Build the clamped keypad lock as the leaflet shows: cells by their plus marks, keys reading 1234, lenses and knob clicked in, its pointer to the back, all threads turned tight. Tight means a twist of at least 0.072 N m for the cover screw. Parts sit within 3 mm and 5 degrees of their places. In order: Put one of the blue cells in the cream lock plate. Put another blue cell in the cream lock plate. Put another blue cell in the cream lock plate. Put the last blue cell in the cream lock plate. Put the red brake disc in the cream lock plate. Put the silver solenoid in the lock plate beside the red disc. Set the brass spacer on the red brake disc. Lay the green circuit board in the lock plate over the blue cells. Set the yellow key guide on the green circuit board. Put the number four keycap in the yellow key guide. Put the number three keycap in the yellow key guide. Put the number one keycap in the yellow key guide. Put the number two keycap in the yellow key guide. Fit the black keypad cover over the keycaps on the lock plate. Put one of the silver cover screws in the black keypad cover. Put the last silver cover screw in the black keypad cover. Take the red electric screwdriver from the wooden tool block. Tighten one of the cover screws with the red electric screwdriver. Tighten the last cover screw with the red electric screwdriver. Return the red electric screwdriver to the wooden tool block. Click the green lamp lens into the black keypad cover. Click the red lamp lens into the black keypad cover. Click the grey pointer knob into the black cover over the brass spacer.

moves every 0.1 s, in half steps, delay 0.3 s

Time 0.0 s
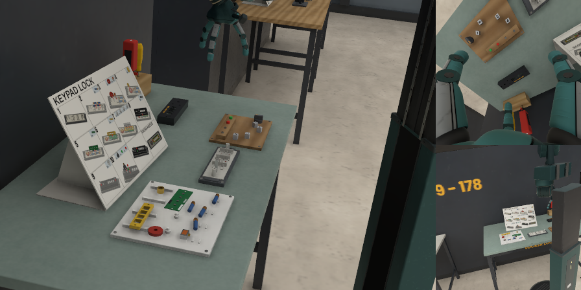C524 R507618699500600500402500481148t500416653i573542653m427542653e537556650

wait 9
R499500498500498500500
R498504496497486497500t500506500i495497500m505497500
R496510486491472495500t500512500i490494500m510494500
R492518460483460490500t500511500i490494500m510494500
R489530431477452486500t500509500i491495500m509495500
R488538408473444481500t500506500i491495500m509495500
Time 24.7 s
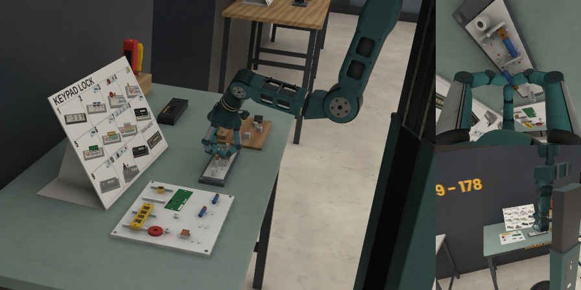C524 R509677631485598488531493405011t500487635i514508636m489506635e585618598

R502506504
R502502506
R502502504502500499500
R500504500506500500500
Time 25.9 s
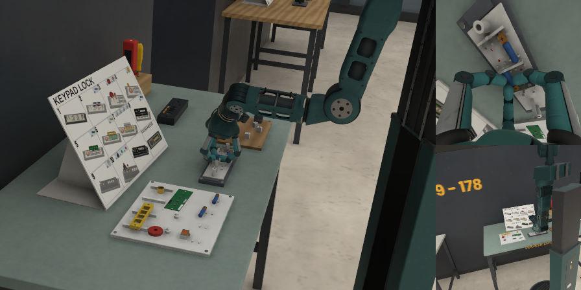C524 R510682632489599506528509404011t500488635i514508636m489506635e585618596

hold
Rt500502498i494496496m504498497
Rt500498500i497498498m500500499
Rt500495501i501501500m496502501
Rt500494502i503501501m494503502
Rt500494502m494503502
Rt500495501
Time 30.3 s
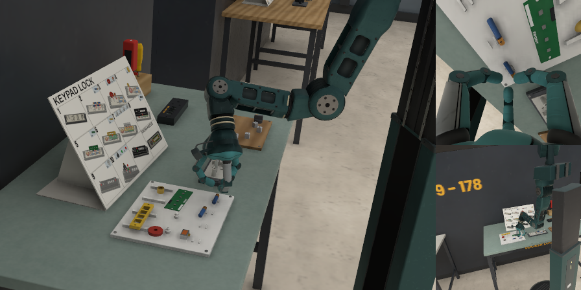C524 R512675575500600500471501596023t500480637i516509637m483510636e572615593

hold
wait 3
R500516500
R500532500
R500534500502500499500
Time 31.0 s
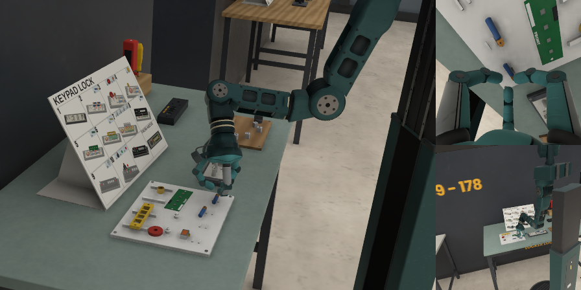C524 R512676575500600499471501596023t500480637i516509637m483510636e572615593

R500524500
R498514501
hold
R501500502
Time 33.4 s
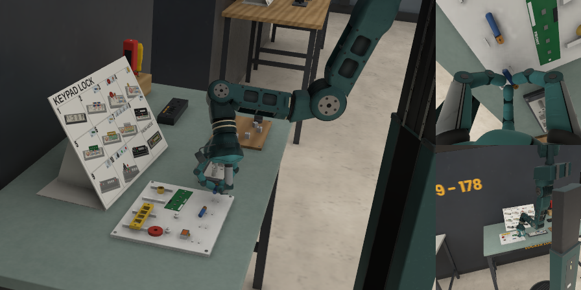C524 R511675578494600500462498592012t500487635i514508637m489506634e573615593

R502496556518442538500
R502498558521440535500
R502498558523436529500
R504498557525432524500
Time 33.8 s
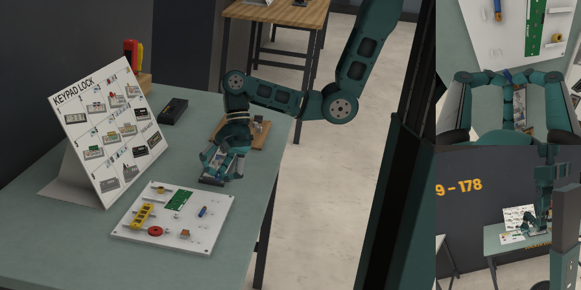C524 R511672588468595501434477571012t500487635i514508637m489506634e582617595

R502498556527430517500
R502496556527428513500
R500494556526426506500
R502494556527426502500
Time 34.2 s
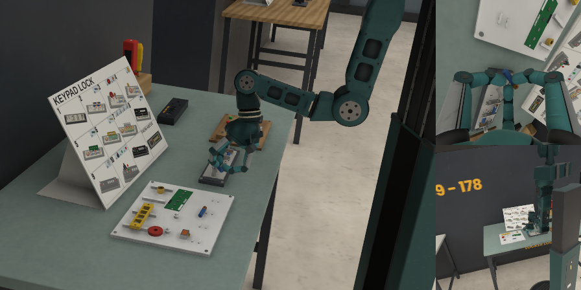C524 R511671600450587495416453529012t500487635i514508637m489506634e589618595

R500494556525424498500
R498494557524422494500
R500494556522420491500
R499494555521420489500
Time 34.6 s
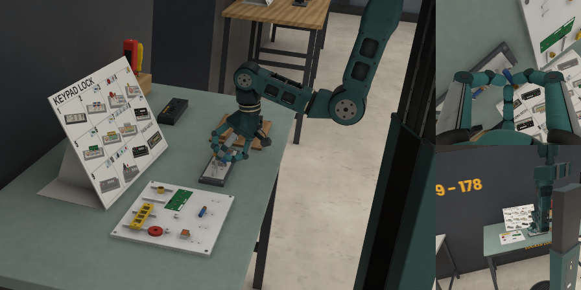C524 R512670612452586484418449473012t500487635i514508637m489506634e588618596

R497492555521418487500
R497492555521418487500
R500494556518418486500
R499496555518420486500
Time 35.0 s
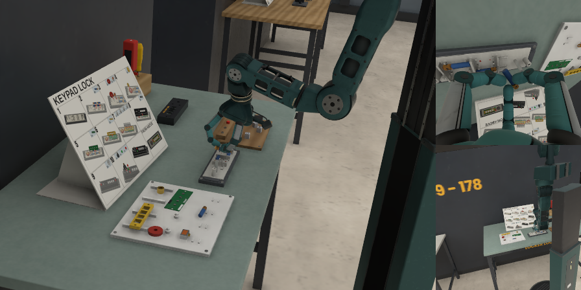C524 R512669624470592474446462425012t500487635i514508637m489506634e581617600

R496498554518424486500
R497506549517430489500
R500524537511446491500
R503540523505462496500
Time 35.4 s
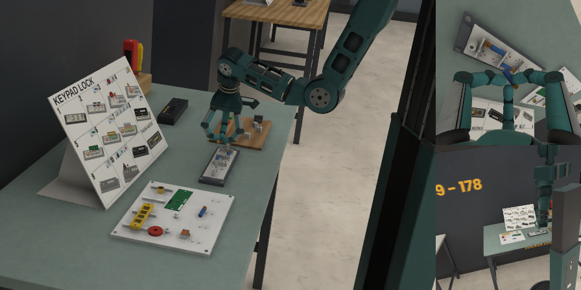C524 R512668636495597476495476403012t500487635i514508637m489506634e574615604

R502542510500480500500
R502532504497494503500
R500518500
hold
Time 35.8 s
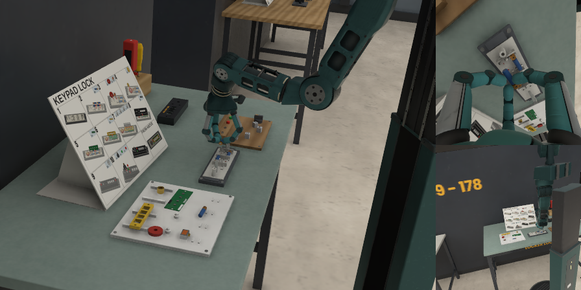C524 R512674643508598483529481406012t500487635i514508637m489506634e572614606

R500500500501500502500
hold
hold
hold
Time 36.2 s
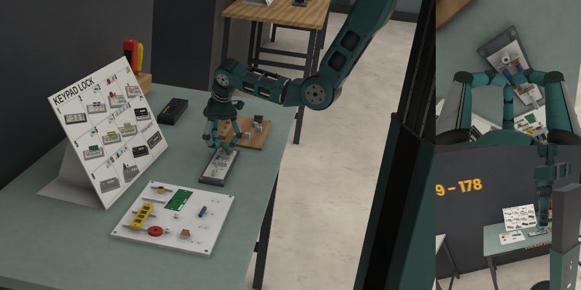C524 R512677643507598482530480407012t500487635i514508637m489506634e572614607

hold
R498504501501500497500
R498508501500500494500
R497508499499500492500
R499508498500500494500
R499506503500500496500
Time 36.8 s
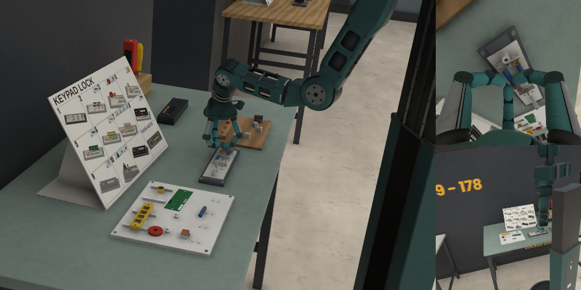C524 R512677643507598482530481407012t500487635i514508637m489506634e572614607

R500504506
R502502504502500499500
R503504501506500500500
R502508499514500496500
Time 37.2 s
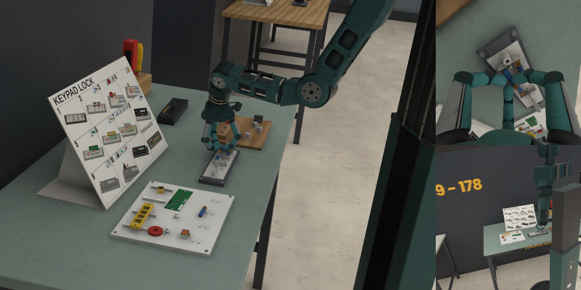C524 R512679643512598482529479407012t500487635i514508637m489506634e569613608

R500512500520500496500
R500512500518500497500
R500508500514500496500
hold
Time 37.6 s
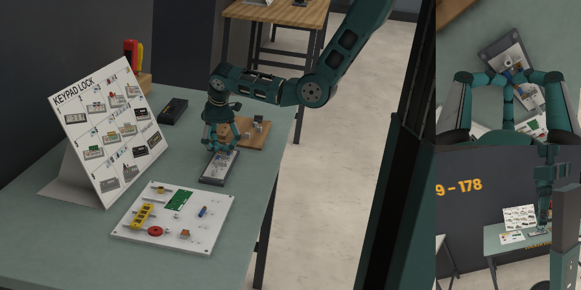C524 R512680644513598486529483406011t500487634i514508637m489506634e569613607

hold
hold
hold
hold
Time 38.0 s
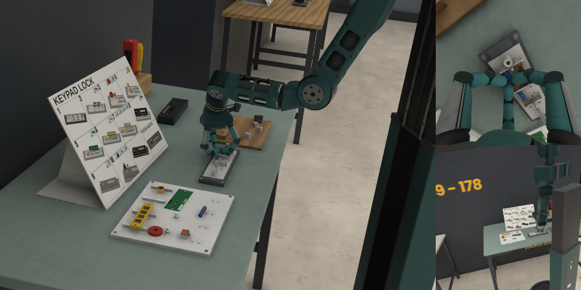C524 R512682644516599497529492405011t500487634i514508637m489506634e569613605

Rt500501499i492496494m503498498
Rt500498501i496498497m499500500
Rt500495502i501500499m496502502
Rt500494502i502501499m494503502
Rt500494502i503502500m494503502
Rm497502501
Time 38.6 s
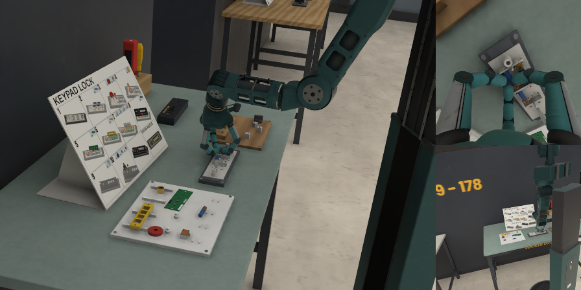C524 R512682644516599496529492405012t500487634i514508637m489506634e569613605

Rt500496501i501501500
Rt500497502
Rt500497502
Rt500501500
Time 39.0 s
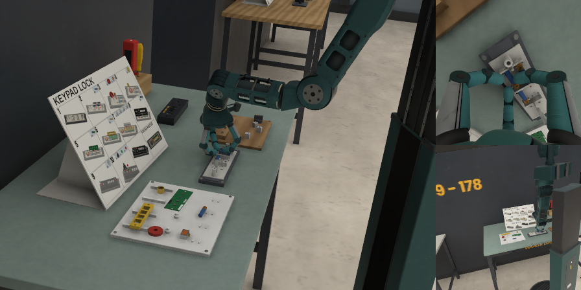C524 R512681644515599497529492405021t500482635i517510637m483510636e569613605

hold
R500492500
R499478498
R499458492500498500500
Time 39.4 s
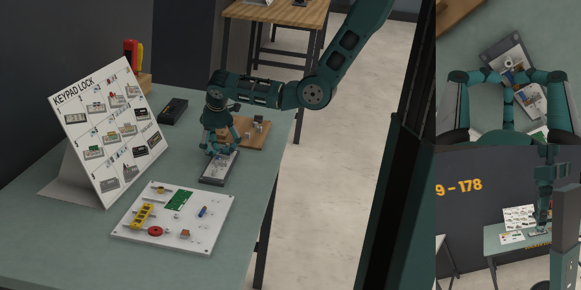C524 R512682644516599496529492405023t500480637i517510636m483510636e569613605

R498440479500494500500
R496446454497486499500
R494470422495476498500
R489492396493466499500
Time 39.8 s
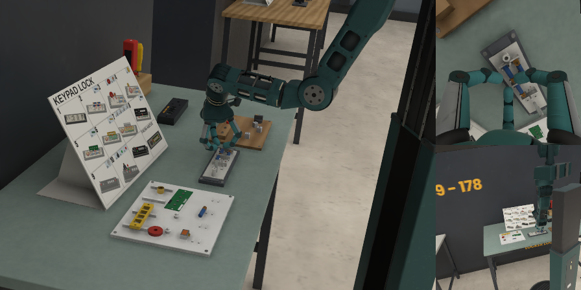C524 R512675643515599497530492405022t500481637i517510636m483510636e570613604

R488502384491462499500
R489504379491460499500
R489504379491458499500
R489504379491458499500
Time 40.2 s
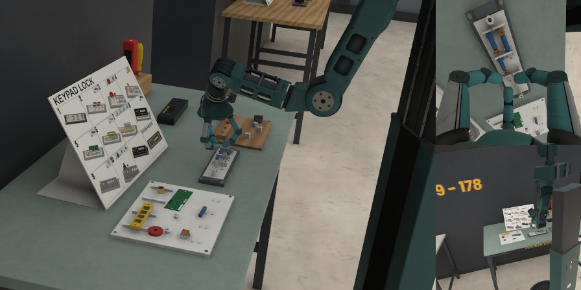C524 R510670625516599497548489413022t500481636i517510636m483510636e573615599

R488504377489458500500
R486504378489458500500
R486504378489458500500
R487504380489458500500
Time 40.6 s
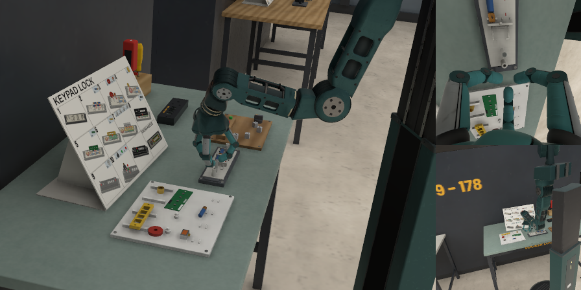C524 R508670600518598497572485432022t500481636i517510636m483510636e576616593

R488502382489460500500
R488502394489466500500
R491504415492476501500
R495512446496484500500
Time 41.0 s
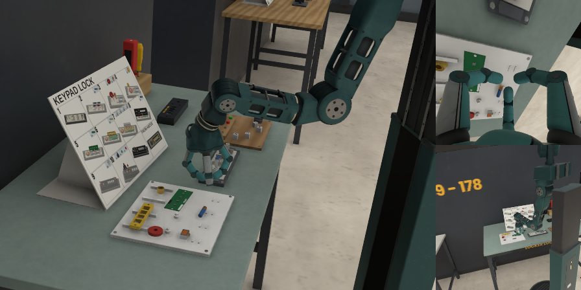C524 R505671574519598496589481458022t500481636i517510636m483510636e574615588

R497526473
R499526492498498501500
R498514501
hold
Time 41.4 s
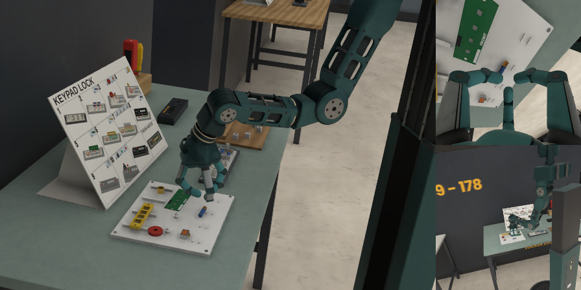C524 R504673558521598496594479474022t500481636i517510636m483510636e570613582

hold
hold
hold
R500500500
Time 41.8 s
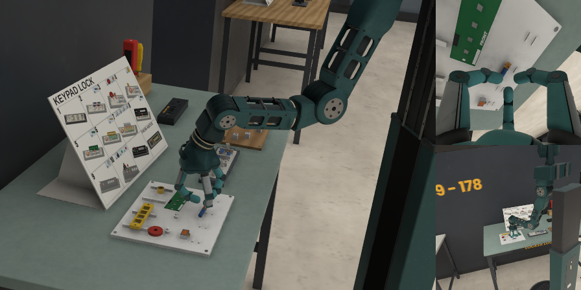C524 R504676558520598495594479475022t500481636i517510636m483510636e570613582

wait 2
R500518500
R500534500
R500536500
R498526501
R498514501
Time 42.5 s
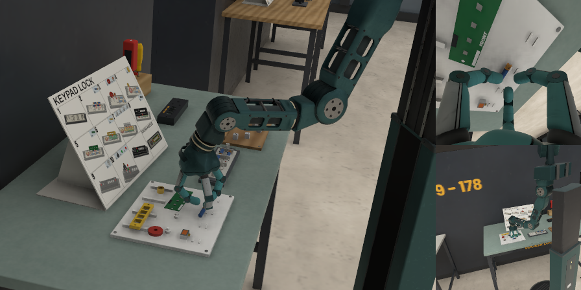C524 R504678558520598495594479474022t500481636i517510636m483510636e570613582

hold
hold
Rt500502500i498499500m502499500
Rt500505500i496498500m504498500
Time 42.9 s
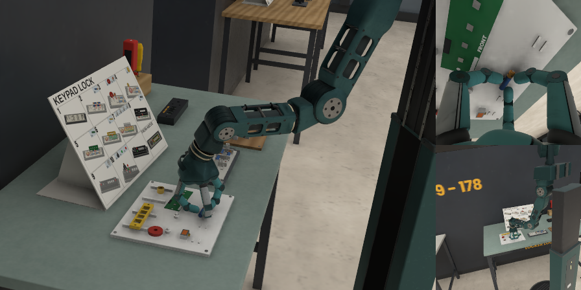C524 R504683558520598495594479474022t500481636i517510636m483510636e569613582

Rm504498500
Rt500502500i498499500m502499500
Rt500501499i497498498m503498498
Rt500502498i496498497m504498497
hold
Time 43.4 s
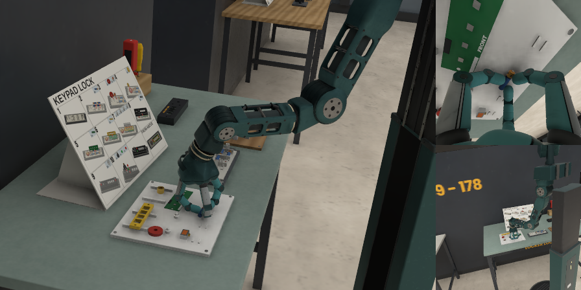C524 R504683558520598495594479474015t500485636i514508637m486508637e569613582

Rt500503498i496498497m504498497
Rt500504498i496497498m504497498
Rt500505497i495497497m505497497
Rt500506497i495497497m505497497
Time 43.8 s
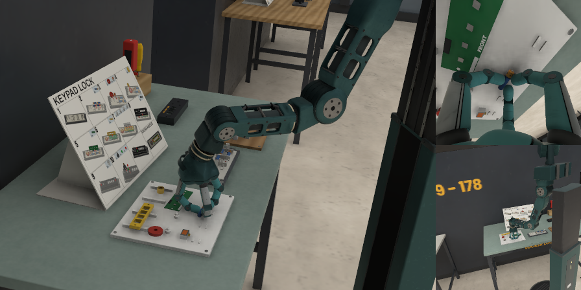C524 R504683558520598495594479475013t500484636i512507635m488507635e569613582

hold
R500492500502502499500
R501482502504504498500
R500472504504510498500
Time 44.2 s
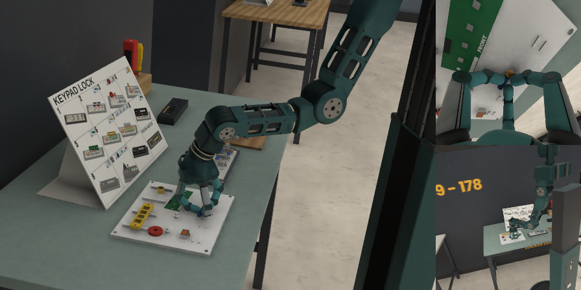C524 R504683558520598495594479475011t500484637i511506635m489506635e569613582

R501468508506522500500
R504474516504538500500
R506486524502552499500
R509494531500562500500
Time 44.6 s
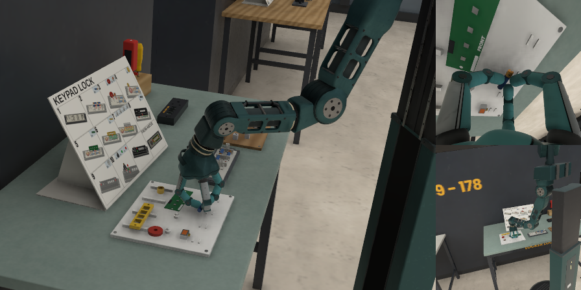C524 R504679559520598496593479469010t500483637i510506635m490506635e569613581

R507496532501566502500
R507498532500570504500
R507496532498572505500
R509498531498572505500
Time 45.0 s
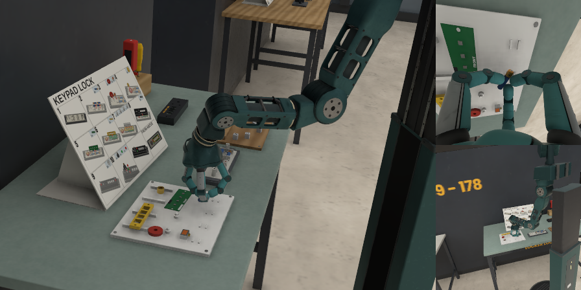C524 R505676564517598490573480435010t500483637i510506635m490506635e569613582

R508498529496572506500t500507495i497497498m502497498
R509498531495574509500
R509498531495574509500i498497498m502497498
R508498529494574511500i498497498m502497498
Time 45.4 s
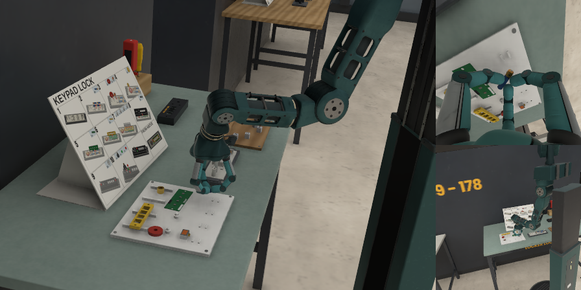C524 R506675570505598482532481407010t500483637i510506635m490506635e571614585

R508498529494574511500i498497498m502497498
R508500529492574512500i498497498m502497498
R506500530490574513500i498497498m502497498
R506498530490574513500i498497498m502497498
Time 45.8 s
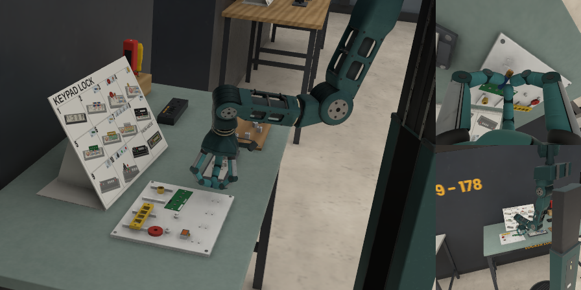C524 R507675577486597480480477405010t500483637i510506635m490506635e575616588

R508498529490574513500i498497498m502497498
R507498527488572514500i498497498m502497498
R506498530488572514500i498497498m502497498
R506496530488574512500i498497498m502497498
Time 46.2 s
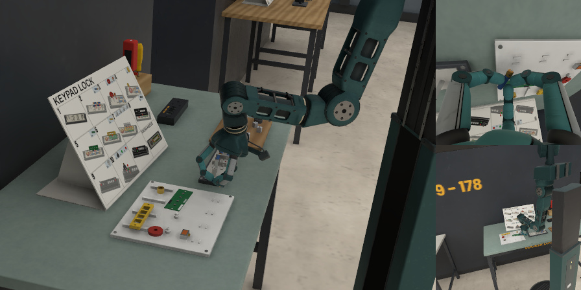C524 R508674583468594486437467430010t500483637i510506635m490506635e580617590

R508498529487576510500i498497498m502497499
R507496527487576510500i498497498m501497499
R507496527487574510500i498497498m501497499
R506494530486574508500i498497498m501497498
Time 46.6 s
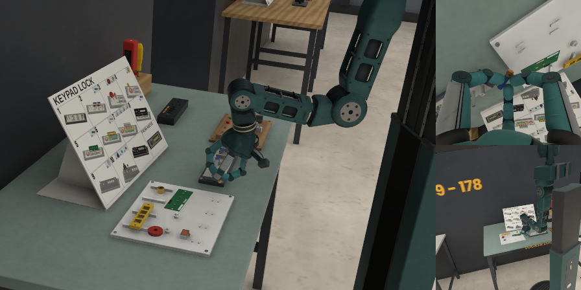C524 R510674590455589499414456475010t500483637i510506635m490506635e586618592

R506494530485576506500i499497498m501497498
R505494528485578506500i499497498m501497498
R507496527485576506500i499496498m501497498
R505496528483576507500i499496499m501497499
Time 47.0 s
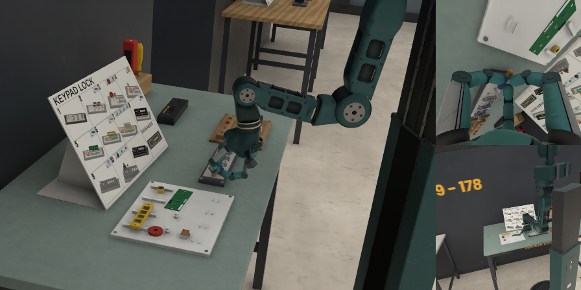C524 R511672596453587516417451527010t500483637i510506635m490506635e589618593

R506494530483578507500i499496499m501497499
R504494531483578507500t500507494i499496498m501497499
R503494529483578507500i499496498m501497499
R503494529484578509500i499496498m501497498
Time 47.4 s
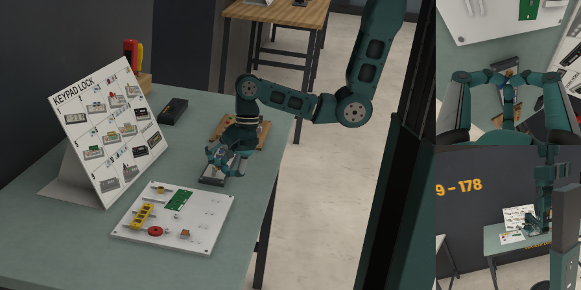C524 R512672602463588530449453572010t500483637i510506635m490506635e590618594

R505494528484578509500t500506497i496498497m504498497
R506496530484578509500
R506496530482576510500
R506496530483576511500
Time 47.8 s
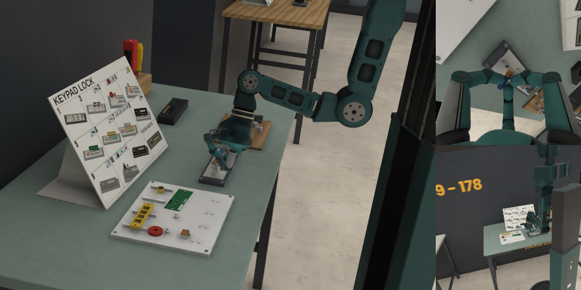C524 R513670609478590537500462593011t500483636i510506635m490506635e591619594

R506494530484574513500
R504494531486572512500
R505494533486572514500
R507494532485572515500
